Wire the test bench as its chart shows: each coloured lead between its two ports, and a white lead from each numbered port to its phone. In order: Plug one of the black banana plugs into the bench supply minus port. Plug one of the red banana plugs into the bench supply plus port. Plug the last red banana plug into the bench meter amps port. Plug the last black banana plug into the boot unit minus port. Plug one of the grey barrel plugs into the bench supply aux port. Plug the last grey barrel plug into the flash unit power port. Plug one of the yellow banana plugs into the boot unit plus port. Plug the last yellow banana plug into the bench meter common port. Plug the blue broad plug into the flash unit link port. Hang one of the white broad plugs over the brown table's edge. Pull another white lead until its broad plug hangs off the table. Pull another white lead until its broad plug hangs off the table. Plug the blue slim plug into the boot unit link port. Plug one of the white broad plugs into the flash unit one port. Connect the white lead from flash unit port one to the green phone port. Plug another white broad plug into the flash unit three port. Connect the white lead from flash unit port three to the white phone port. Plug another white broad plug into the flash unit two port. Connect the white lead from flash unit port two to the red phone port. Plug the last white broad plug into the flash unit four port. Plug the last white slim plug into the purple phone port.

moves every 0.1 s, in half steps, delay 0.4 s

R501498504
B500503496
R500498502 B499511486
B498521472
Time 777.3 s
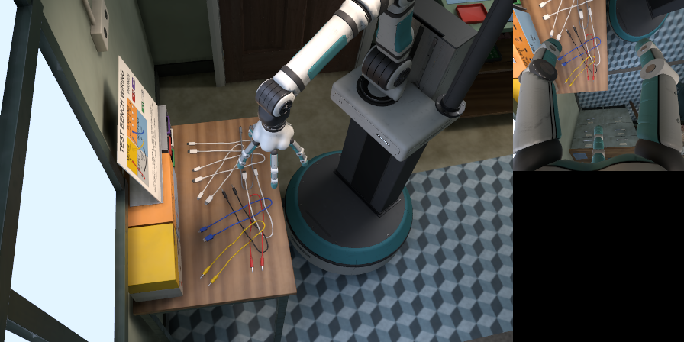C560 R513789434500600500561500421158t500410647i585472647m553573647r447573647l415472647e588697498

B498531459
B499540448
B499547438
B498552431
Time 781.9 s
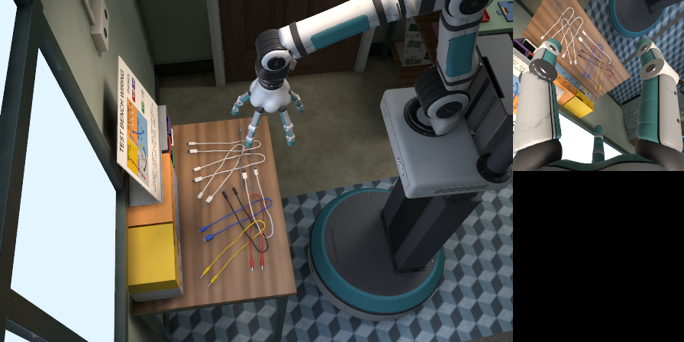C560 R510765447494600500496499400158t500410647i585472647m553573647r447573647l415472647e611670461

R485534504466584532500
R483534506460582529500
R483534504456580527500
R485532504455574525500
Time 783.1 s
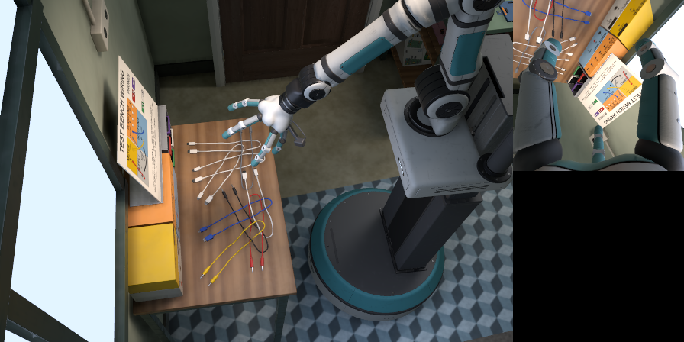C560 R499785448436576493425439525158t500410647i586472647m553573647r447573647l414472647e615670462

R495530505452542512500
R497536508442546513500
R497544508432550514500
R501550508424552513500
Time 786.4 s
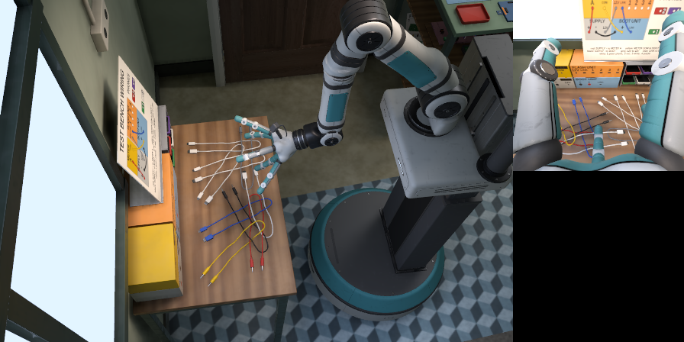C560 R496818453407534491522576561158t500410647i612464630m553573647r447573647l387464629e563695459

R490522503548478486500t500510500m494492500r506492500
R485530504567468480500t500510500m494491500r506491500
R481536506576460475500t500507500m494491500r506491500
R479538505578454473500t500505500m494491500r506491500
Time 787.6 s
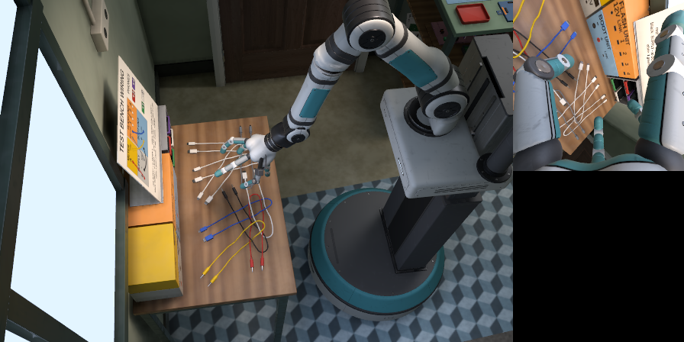C560 R487836454434575495464474590108t500433647i611464631m535548647r465548647l387463629e564693459

R485526506531446478500t500509499m493490490r507490490
R494514503516468486500t500510500m494491488r506491488
R498508502507480491500t500511498m494492491r506492491
R498508502505482493500t500511494m494492495r506492495
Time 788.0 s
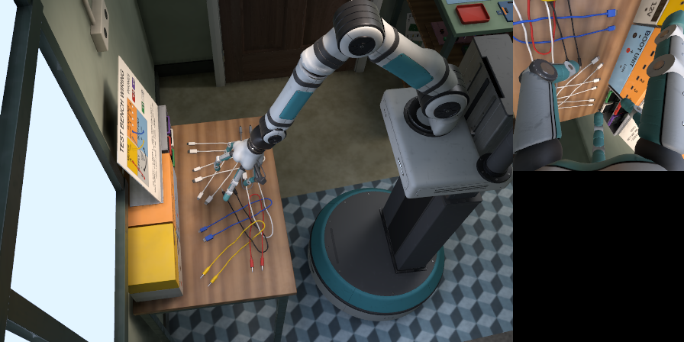C560 R483845455454589496421460546084t500443647i611464631m527538646r473538646l387463629e560698459

R496506503505482493500t500511491m494491498r506491498
R496506503505482493500t500511489m496495499r504495499
R496508503507482493500t500510491m497496499r503496499
R498508502507482493500t500510495
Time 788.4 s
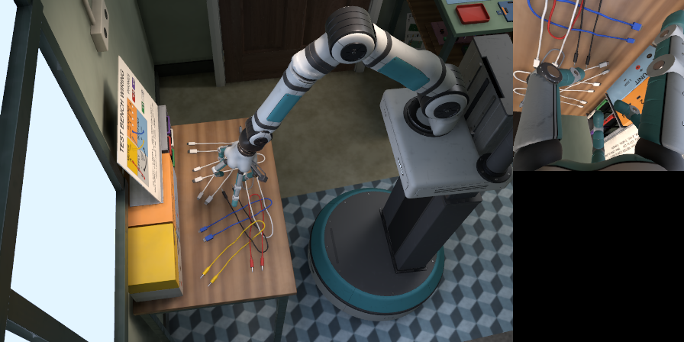C560 R481849455465593498408465518054t500457644i611464631m518525634r482525634l387463629e555703459

R496506501507480493500t500508498
R492514503510466487500t500507500
R485528504515444480500t500496501m498498499r502498499
R481536504515430474500t500498500m500500501r500500501
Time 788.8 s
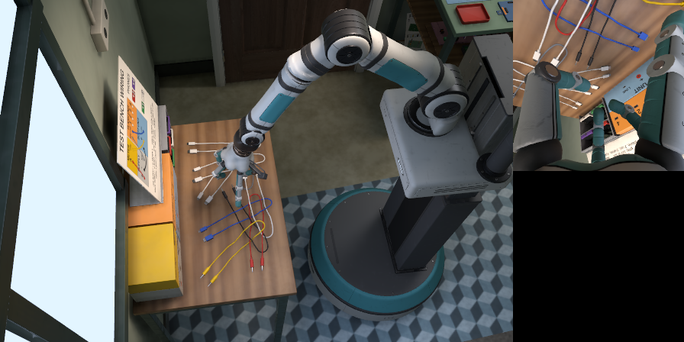C560 R480851455470595498405470505037t500469633i611464631m514519633r486519633l387463629e554705459

R481544504512424471500t500503498m499499499r501499499
R481552504507430475500t500510496i499500500m498497498r502497498l502501502
R487560504504448482500t500512494i496501503m496494495r504494495l506502505
R494566503501468488500t500500501i498501502m501501501r499501501l504501504
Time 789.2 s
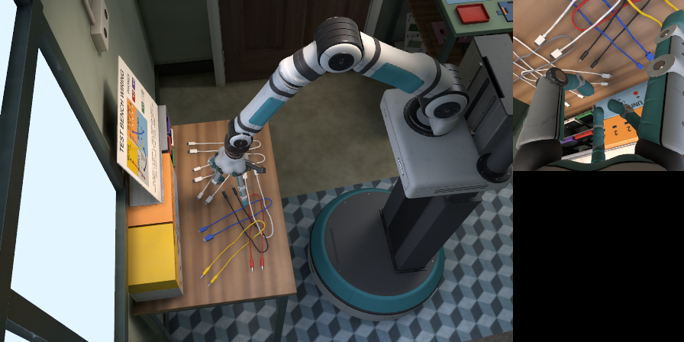C560 R477857456485599499408486464032t500472633i611464631m513518632r487518632l387463629e548713459

R500568502500486496500i507498494l498499498
R502564502500496500500
R502548502i506498494
R500532500
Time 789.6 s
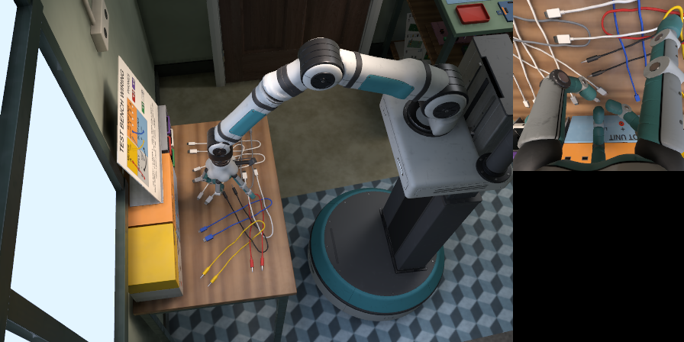C560 R475870456501600500428500430019t500483629i605466636m510514630r490514630l392465633e541730459

R502514500i502499498
Ri502499498
hold
hold
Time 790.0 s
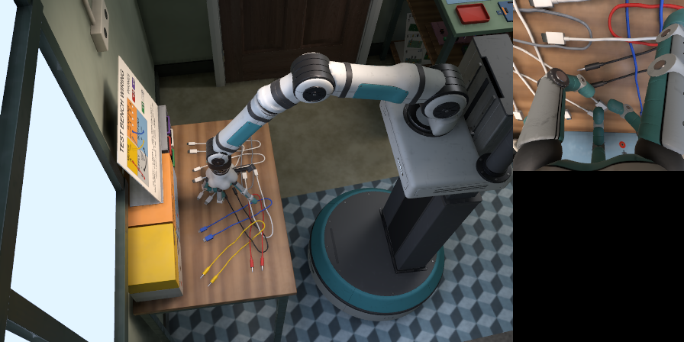C560 R474881456501600500430501429029t500477632i611464631m513518632r487518632l388463630e538738459

hold
R500510500
R500522498500500502500
R502528496
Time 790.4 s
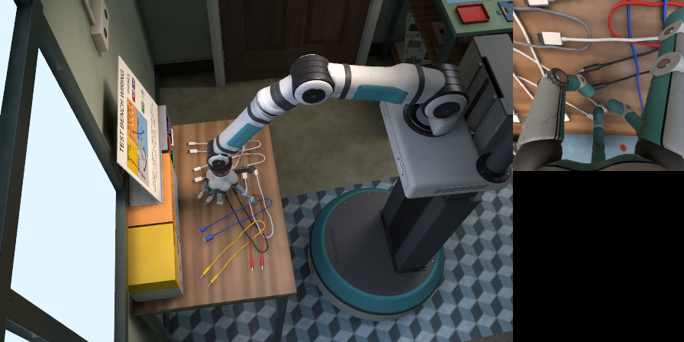C560 R475882456501600500430501429029t500477632i612463630m513518633r487518633l387463629e538740459

R502530496
R502526498
R502520500
R502514500
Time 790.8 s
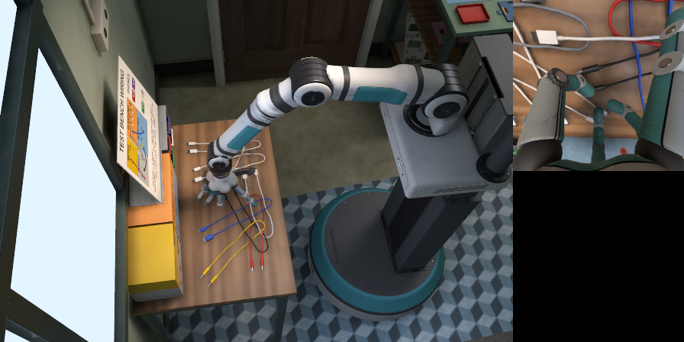C560 R474886455500600500430500429029t500477632i613463629m513518633r487518633l387463629e537743459

R502512500
Rt500500501
hold
hold
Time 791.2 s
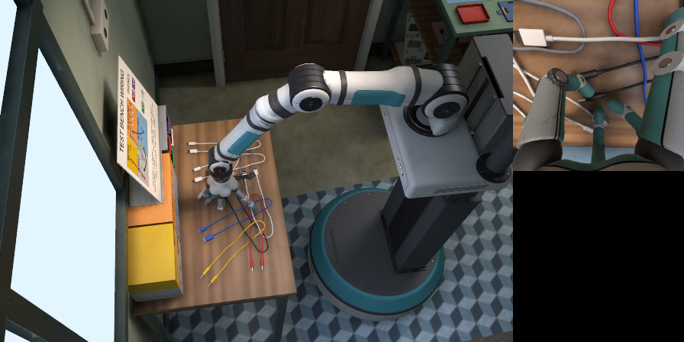C560 R474891455500600500430500429029t500477632i613463629m513518633r487518633l387463629e537747458

Rt500499502
Rt500501501m499499500r501499500
Rt500504501m497496500r503496500
Rt500505501
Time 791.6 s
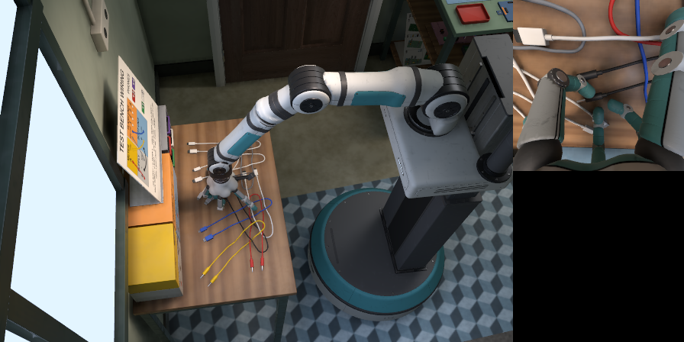C560 R474891455501600501430501429029t500478632i613463629m513518633r487518632l387463629e537748458

R506508501t500504501m497496500r503496500
Rt500504501m497496500r503496500
Rt500504501m497496500r503496500
Rt500504500m497496500r503496500
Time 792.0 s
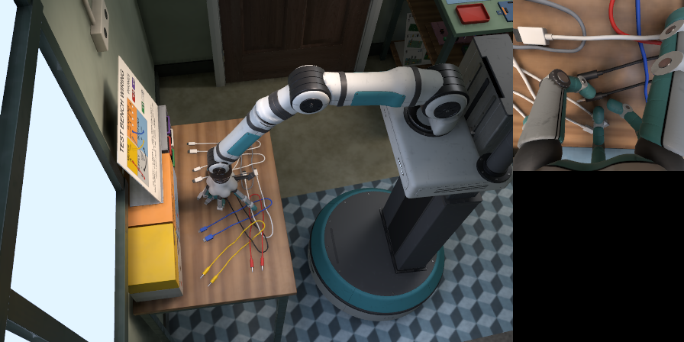C560 R474891455501600501430501429024t500481632i613463629m512516633r488516633l387463629e537748458

Rt500505500m497496500r502496500
Rt500500499m500499500r502496501
Rt500499500r502496501
Rt500503498m498497498r500499499
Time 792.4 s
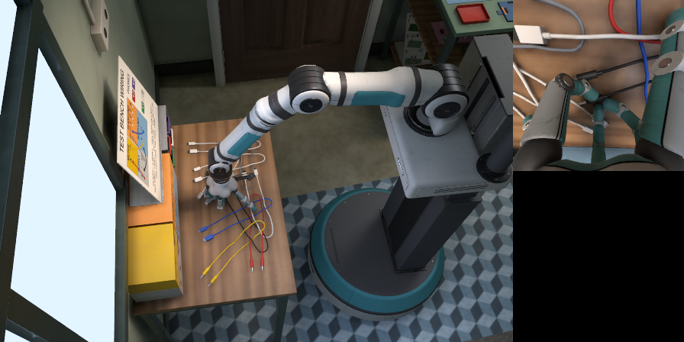C560 R474892455499600500430500429012t500487633i613463629m508512633r492512632l387463629e537748458

Rt500509494i497501503m495493494r502496495l502501502
Rt500514491i494502505m492490491r505493492l505502505
R504502502500500500500t500514489m492489490r506491491l506502506
Ri494502505l506502505
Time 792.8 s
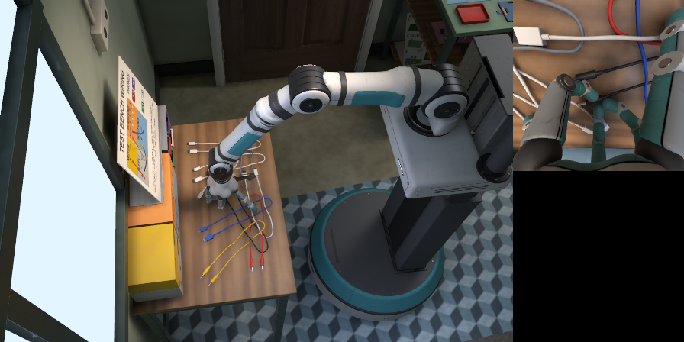C560 R474892455499600500430500429009t500487633i613463629m508511633r495508633l387463629e537748458

Ri494502505l507502506
Rl506502505
Ri494502505
hold
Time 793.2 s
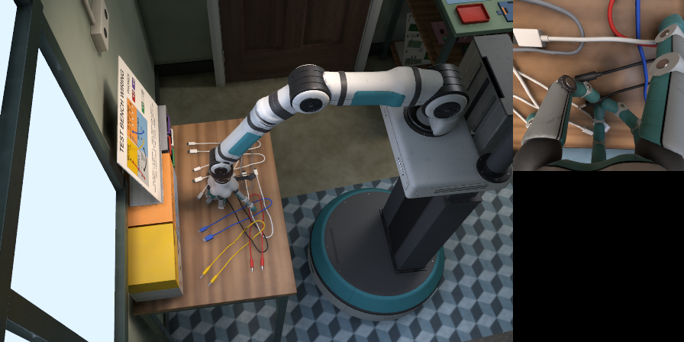C560 R475892455499600500430499429007t500490632i608465634m507510632r494510632l392465634e537748458

hold
Ri493502505l505502504
hold
hold
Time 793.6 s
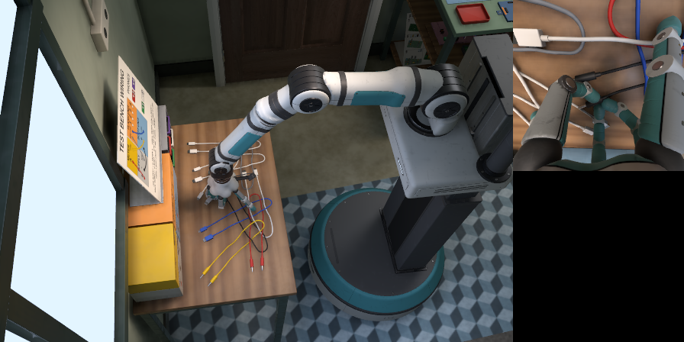C560 R474892455500600500430500429007t500490632i607465635m507510632r494510632l395466636e537748458

R502494502
R502480502
R502452500i494502504
R504422500500502500500t500509493i494502504m494492493r503493494
